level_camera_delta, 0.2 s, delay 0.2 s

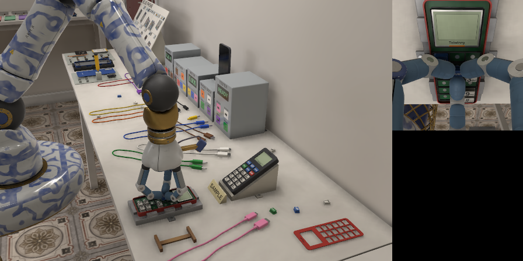R -71 536 731, 0 100 -1, -14 -1 -99, 8, tips 0 -12 132, 11 6 133, -11 6 133. Base. Camera 567, 0 45 89, 100 0 0

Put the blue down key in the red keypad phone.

R500503500500500500492t500510492i486492488m514492488
